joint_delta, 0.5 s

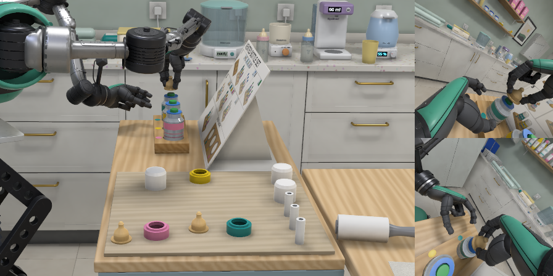R joints 89 27 -82 65 114 -72 -56, 563 -44 145, 1 0 -100, -1 100 0, 23, tips 15 27 124, 24 65 125, 6 64 125, -10 42 56, -22 42 51. L joints 109 4 -137 113 -155 92 38, 504 -5 89, 80 -48 -36, -51 -86 -1, 66, tips 15 -6 124, 24 -87 126, 6 -87 125, -10 -40 66, -22 -39 60. Torso joints 312. Base. Camera -542 -1703 642, 57 76 -32, 80 -59 2

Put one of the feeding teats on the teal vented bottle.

R492500499493508505489485t501511497i499494499m500496499r500499501l500500500 L499500500499500500500501t500500500i500500500m500500500r500500500l500500500 B500500500
